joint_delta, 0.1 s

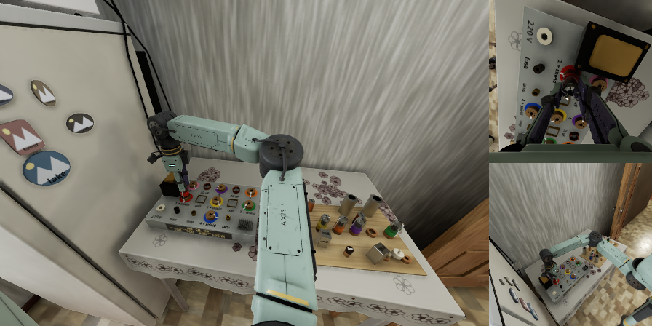R joints -9 108 -89 84 -72 93 -28, 570 447 132, 0 0 -100, 85 52 0, 27. Torso joints 570. Base. Head 24 35. Camera 236 36 566, 75 33 -58, 40 -91 0

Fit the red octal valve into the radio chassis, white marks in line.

R501493495506494492501491 B500500500
